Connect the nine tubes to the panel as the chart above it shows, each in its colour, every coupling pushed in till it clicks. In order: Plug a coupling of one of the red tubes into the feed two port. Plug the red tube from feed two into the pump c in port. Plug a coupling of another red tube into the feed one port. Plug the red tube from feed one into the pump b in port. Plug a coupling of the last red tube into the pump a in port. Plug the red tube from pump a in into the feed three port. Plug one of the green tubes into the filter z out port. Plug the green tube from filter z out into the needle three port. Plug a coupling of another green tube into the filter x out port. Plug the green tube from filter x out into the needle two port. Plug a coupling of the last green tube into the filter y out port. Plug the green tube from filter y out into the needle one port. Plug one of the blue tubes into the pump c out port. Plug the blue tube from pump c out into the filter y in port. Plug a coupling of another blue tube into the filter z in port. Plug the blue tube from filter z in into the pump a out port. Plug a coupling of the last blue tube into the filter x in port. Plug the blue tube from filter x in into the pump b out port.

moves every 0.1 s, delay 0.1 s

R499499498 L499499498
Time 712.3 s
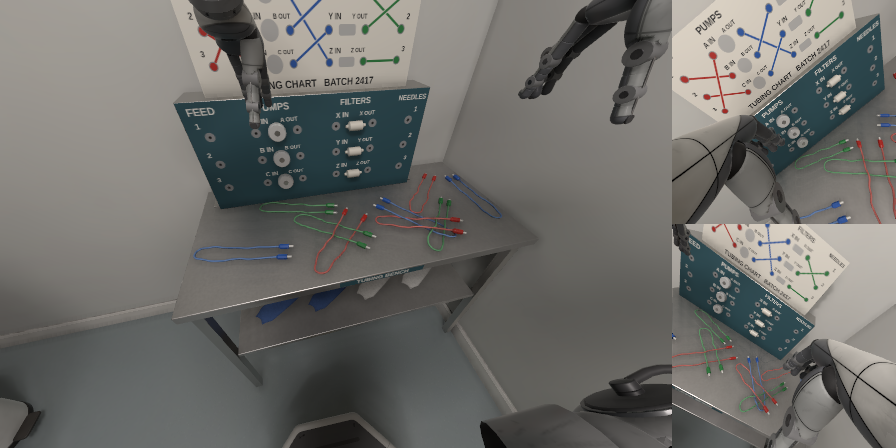C543 R579520334500600500482500598104t509490633i525612635m507613635r489613631e643513264 L467530357500600500519500402104t509510633i525388635m506387635r489387631e395496292 E490542

B503498501
L499499499 B512494503
B524488506
B535483508
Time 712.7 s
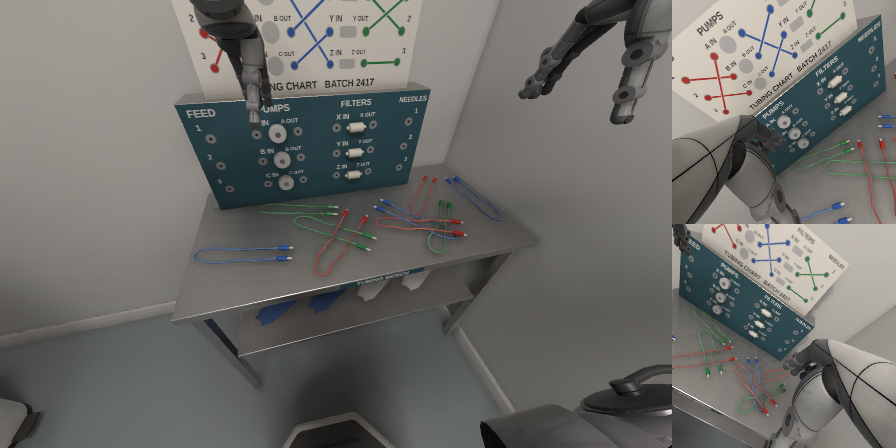C543 R579520334500600500482500598104t509490633i525612635m507613635r489613631e643513264 L467529358500600500519500402104t509510633i525388635m506387635r489387631e396496293 E490542

B544479510
B550476512
B553474513
B552474512
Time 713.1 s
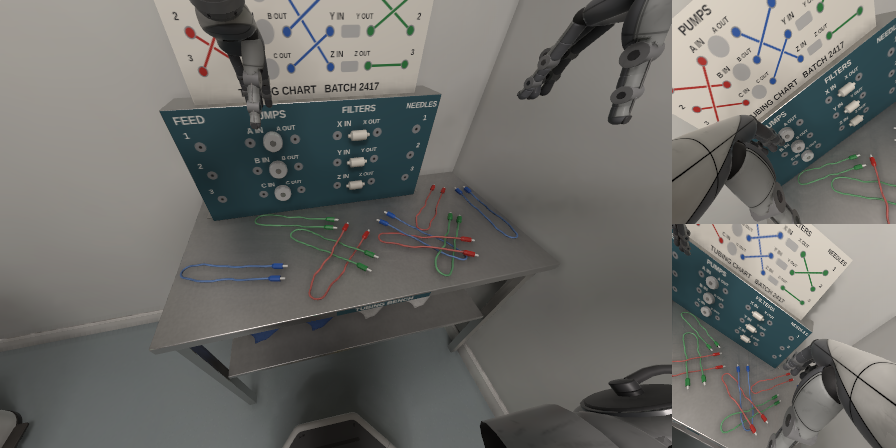C543 R579520334500600500482500598104t509490633i525612635m507613635r489613631e643513260 L467530358500600500519500402104t509510633i525388635m506387635r489387631e395496290 E490542

B549476511
B542480510
B533484508
B521489505
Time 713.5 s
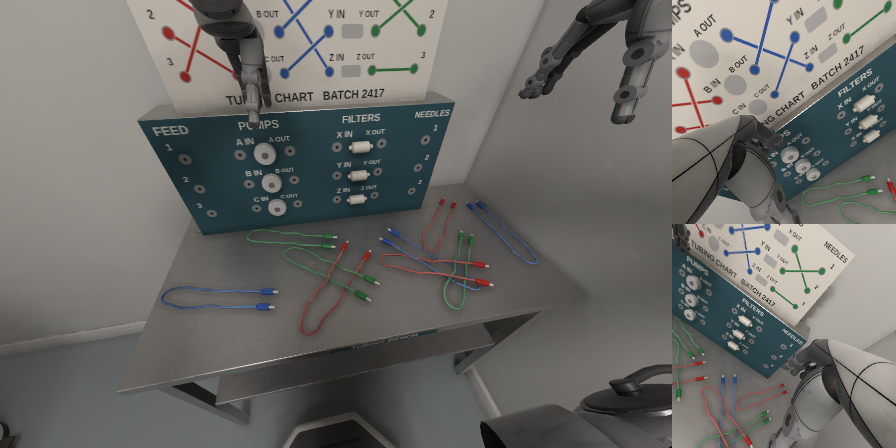C543 R579520333500600499482501598104t509490633i525612635m507613635r489613631e643513262 L467530357500600499519499402104t509510633i525388635m506387635r489387631e395496291 E490542

B509495502
hold
hold
hold
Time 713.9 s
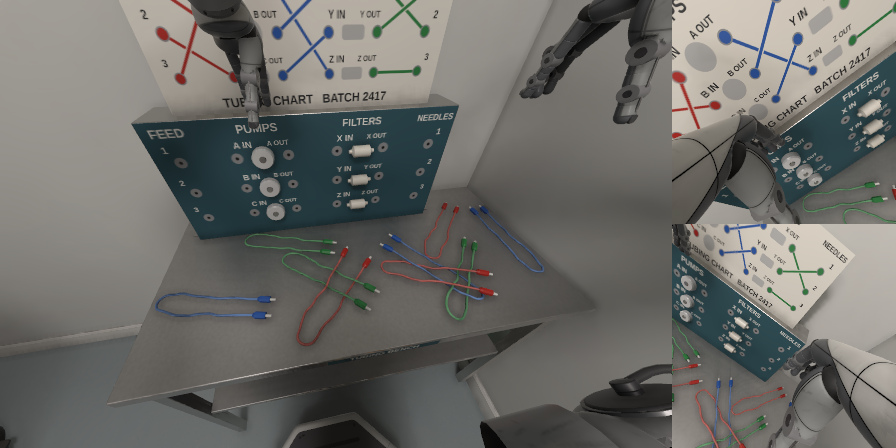C543 R579520333500600500482500598104t509490633i525612635m507613635r489613631e643513264 L467529357500600500519500402104t509510633i525388635m506387635r489387631e395496292 E490542

hold
hold
hold
R499498497
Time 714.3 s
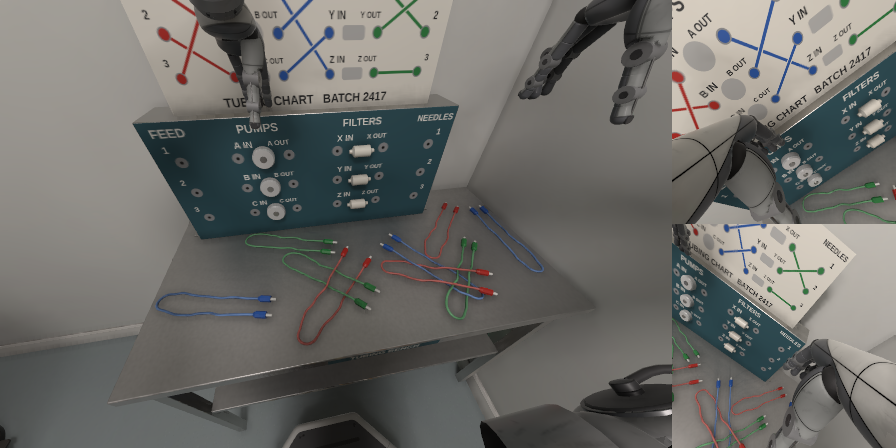C543 R579520334500600499482501598104t509490633i525612635m507613635r489613631e643513263 L467530358500600499519499402104t509510633i525388635m506387635r489387631e395496292 E490542

hold
hold
hold
R499498499 L499498499
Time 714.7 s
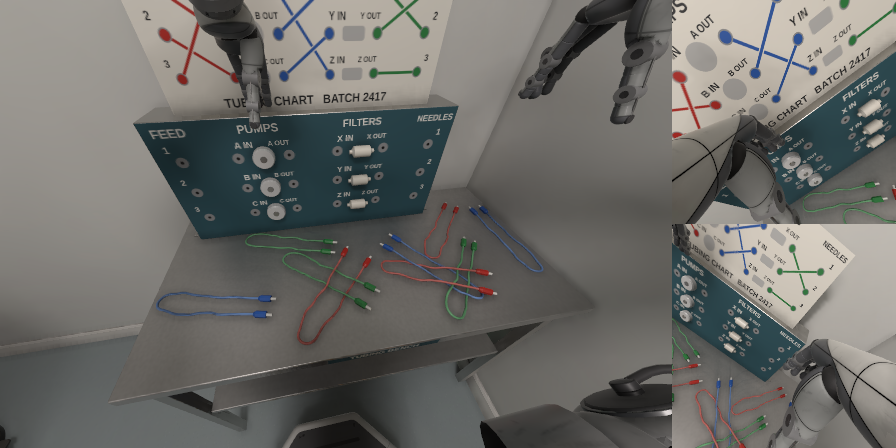C543 R579520334500600500482500598104t509490633i525612635m507613635r489613631e643513264 L467530357500600500519500402104t509510633i525388635m506387635r489387631e395496292 E490542

R499493498e499493500 L499493498e501495501
R499486498e500486500 L499486498e501488501
R499480498e500480500 L499480498e501482502
R499475498e499475499 L499476498e501479501
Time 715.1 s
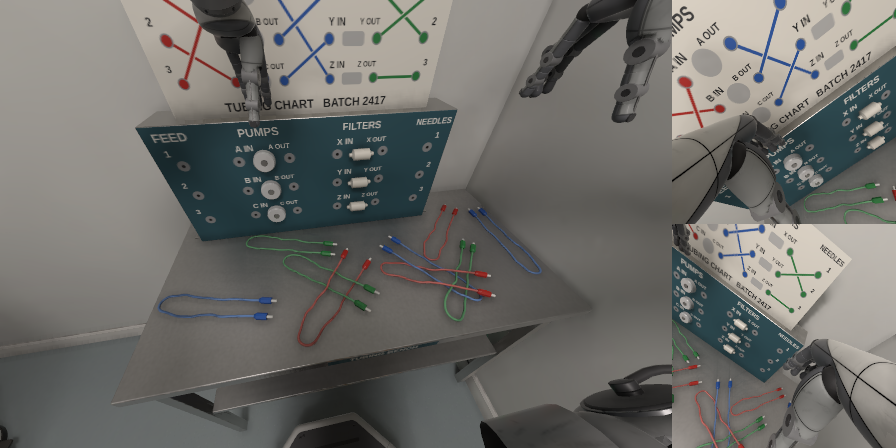C543 R579520333500600500482500598104t509490633i525612635m507613635r489613631e643513264 L467529357500600500519500402104t509510633i525388635m506387635r489387631e395496292 E490542

R499472498e498472498 L499473499e502477501
R499473498e498473499 L499473499e502477501
R499476499e499476500 L499476498e501478501
R499478499e500478500 L499478498e501479501
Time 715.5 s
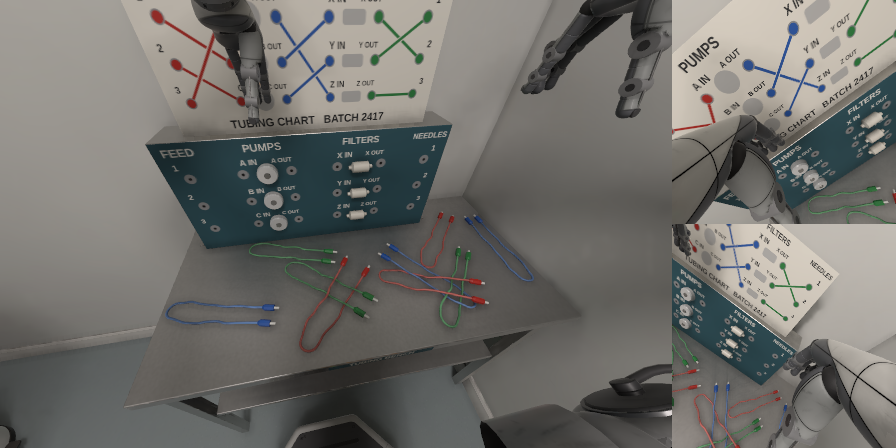C543 R579518333500600500482500598104t509490633i525612635m507613635r489613631e643513263 L467528357500600500519500402104t509510633i525388635m506387635r489387631e396497292 E490542

R499478498e500478500 L499478499e501480501
R499478498e499478500 L499478499e501480501
R499479498e500479500 L499480498e501481501
R499480498e500479500 L499480498e500481502
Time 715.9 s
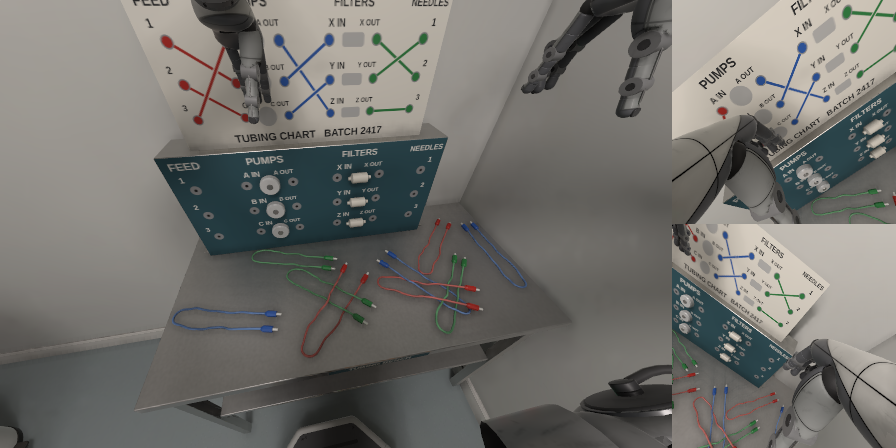C543 R579518333500600500482500598104t509490633i525612635m507613635r489613631e643512263 L467528357500600500519500402104t509510633i525388635m506387635r489387631e396496292 E490542

R499477498e499477500 L499477498e501479502
R499477498e499476500 L499477498e501479501
R499479498e499478500 L499479498e501480501
R499479498e499479500 L499479499e501481502
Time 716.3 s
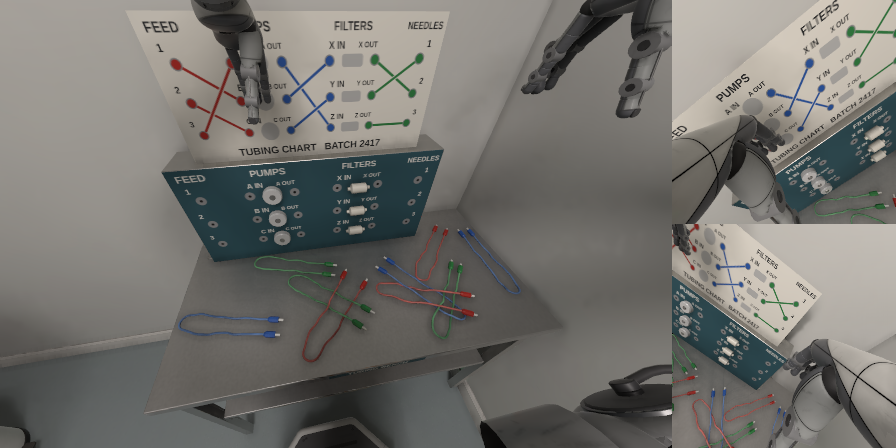C543 R579518333500600500482500598104t509490633i525612635m507613635r489613631e643513263 L467528357500600500519500402104t509510633i525388635m506387635r489387631e396496292 E490542

R499482499e500480501 L499482499e500482502
R499487499e502485502 L499487498e499485502
R499494498
hold
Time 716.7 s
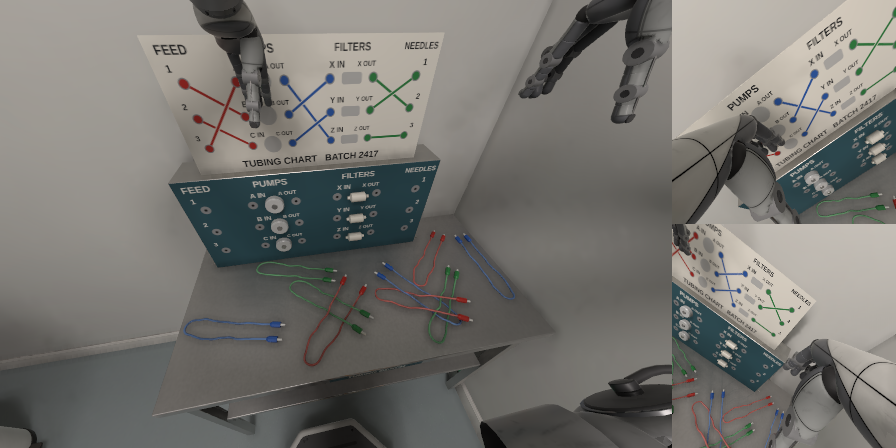C543 R579520334500600500482500598104t509490633i525612635m507613635r489613631e643513264 L467530357500600500519500402104t509510633i525388635m506387635r489387631e395497292 E490542

hold
hold
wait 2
Li499500500m500507500r500502500
Li496500500m499528494r499521500
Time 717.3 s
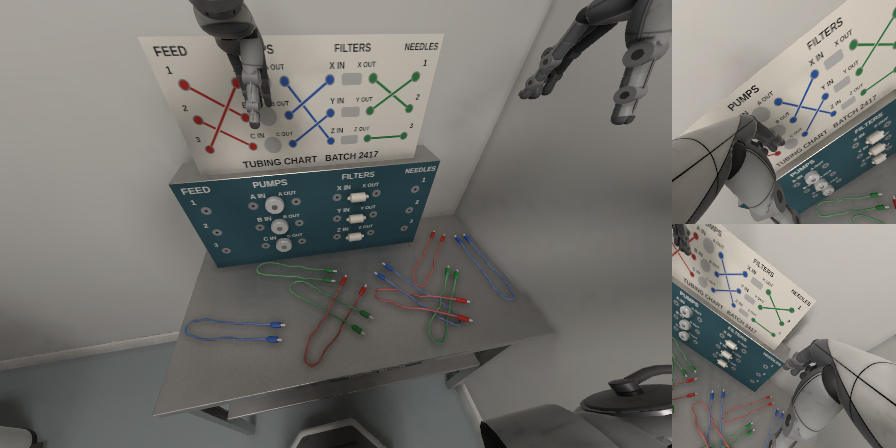C543 R579520333500600500482500598104t509490633i525612635m507613635r489613631e643513264 L467530357500600500519500402104t509510633i525387635m506389635r489387631e395496292 E490542

Li493500500m499553474r499555485
Li493500500m500554451r500562458
Lm501531459r501542445
Lm501510478r502514459
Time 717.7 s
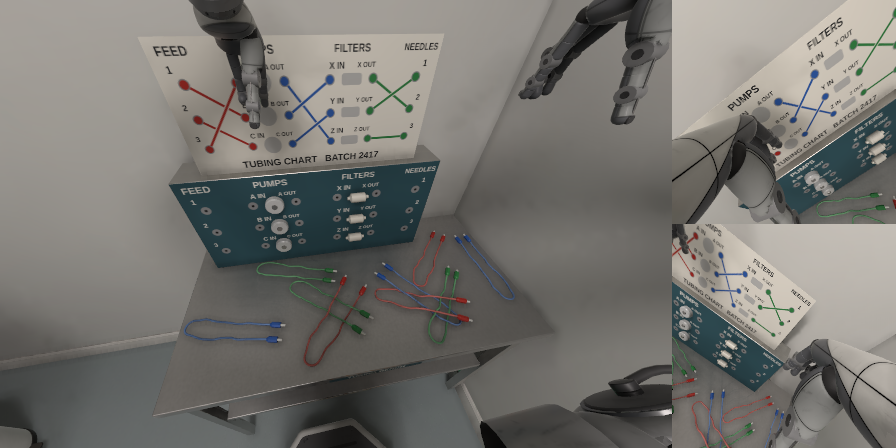C543 R579520333500600500482500598104t509490633i525612635m507613635r489613631e643513264 L467530357500600500519500402075t509510633i517388635m506449597r488451601e395496292 E490542

Lm501502492
Lm500501494r501500494
hold
hold
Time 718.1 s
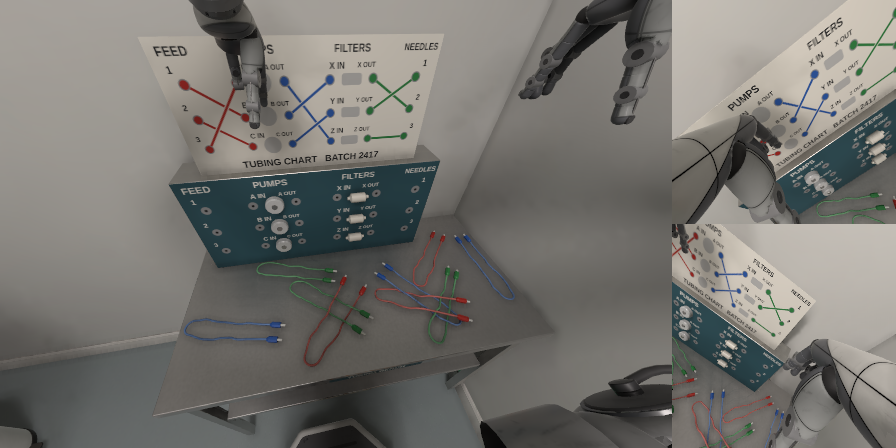C543 R579520333500600500482500598104t509490633i525612635m507613635r489613631e643513264 L467530357500600500519500402073t509510633i516388634m507453581r490457572e395496292 E490542

Ri498500500m499491500r500498500
Ri496500500m498468493r499474500
Ri493500500m499444471r499442481
Ri494500500m501450453r500438454
Rm503472456r501464447
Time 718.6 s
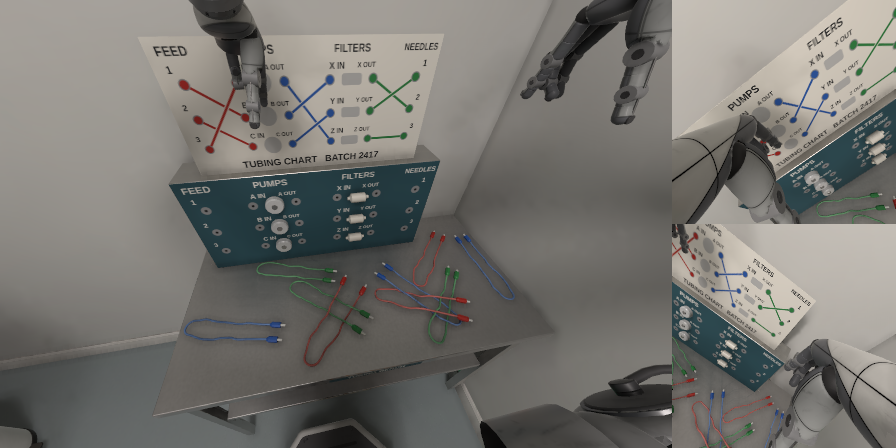C543 R579520333500600500482500598088t509490633i520612635m504575625r487580629e643513264 L467530357500600500519500402073t509510633i516388634m506453580r490457571e395496292 E490542

Rr501489466
Rr501498488
Rm500499497r501500493
hold
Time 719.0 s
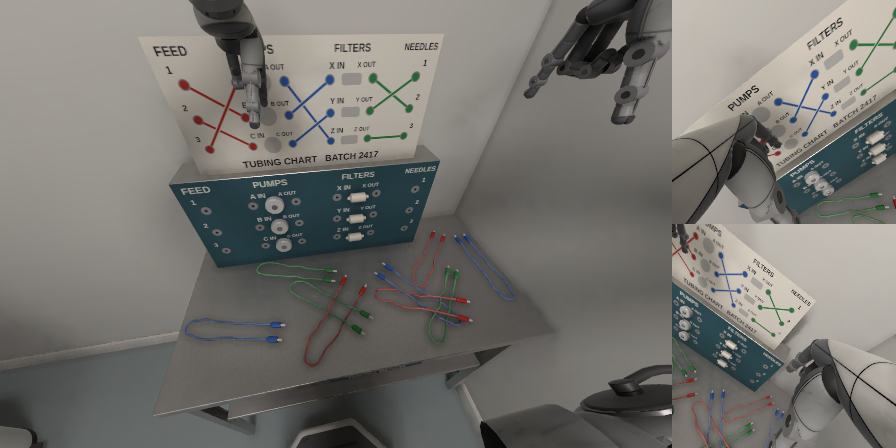C543 R579520333500600500482500598074t509490633i517612634m507547581r489543576e643513264 L467530357500600500519500402073t509510633i516388634m506453580r490457571e395496292 E490542

hold
hold
E511504
E529511
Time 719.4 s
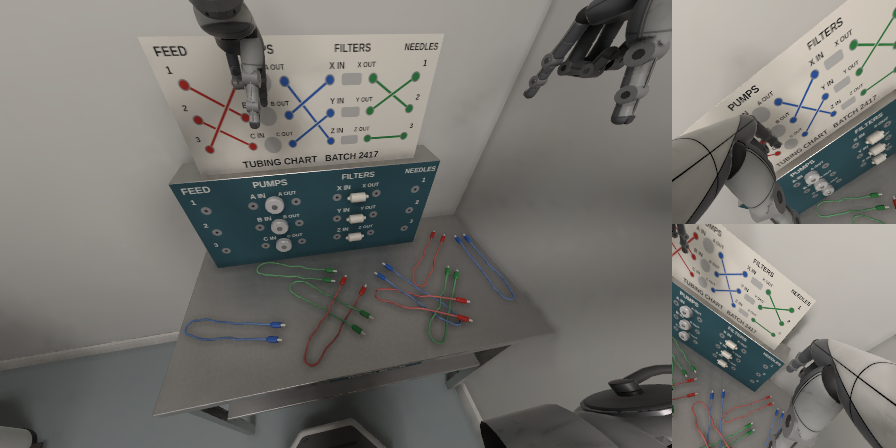C543 R579520333500600500482500598073t509490633i517612634m507547580r489544571e643513263 L467530357500600500519500402073t509510633i516388634m506453580r490457571e395496292 E490542

E543516
E540514
hold
hold
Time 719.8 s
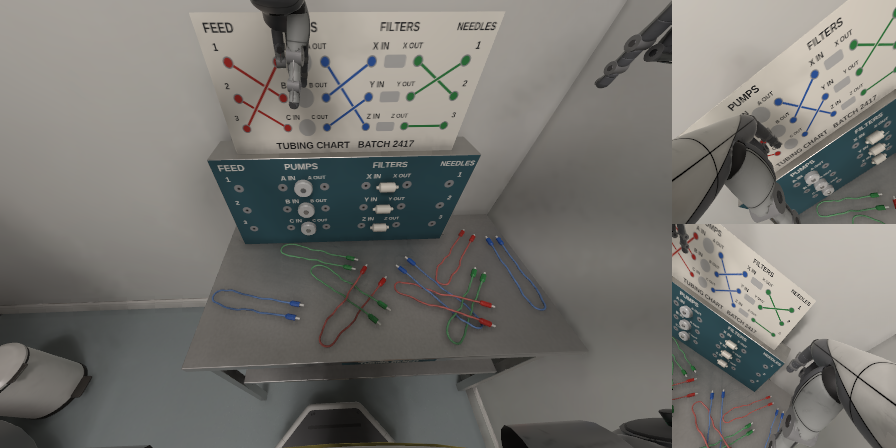C546 R594519321500600500497500600073t509490633i517612634m507547580r489544571e647512242 L487529362500600500504500400073t509510633i516388634m506453580r490457571e406495308 E499546

hold
hold
hold
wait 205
L502508498500496499500t501495501i500508502
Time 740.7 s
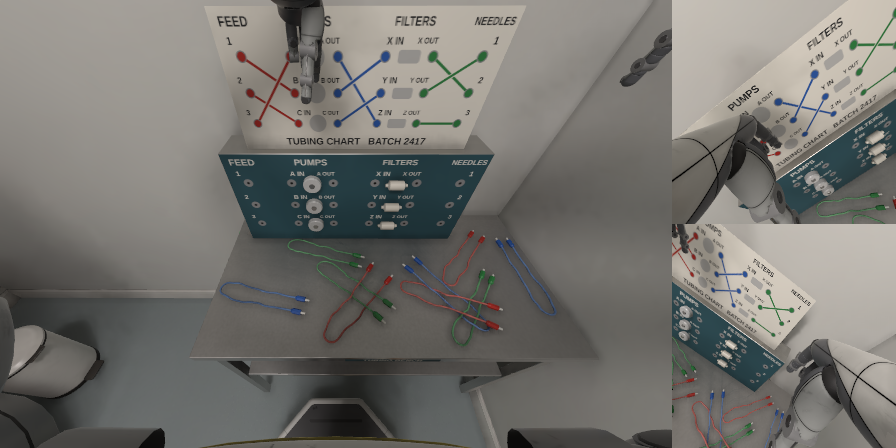C547 R597519319500600500499500600073t509490633i517612634m507547580r489544571e647512239 L490529362500600500501500400073t509510633i516388634m506453580r490457571e408495311 E500546

L506520496500490498500t502491501i500512502
R499499499 L511537494499483498500t502489501i500513501
L516551492499477497500t502490500i500511500
L519560491501475497500t502491500i500509500
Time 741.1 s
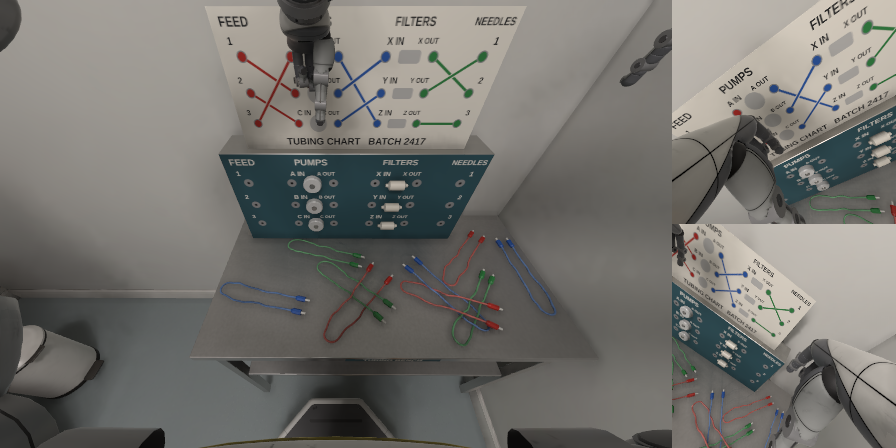C546 R597519319500600500499500600073t509490633i517612634m507547580r489544571e648512239 L494540361503600499519499402056t510499634i517402636m506453580r490457571e412496313 E500546

L519564490503476496500t502491500i500509500
L518565489505477496500t502490500i500510500
L517565489506479496500t502490500i500510500
L518565489507481496500t502491500i500510500
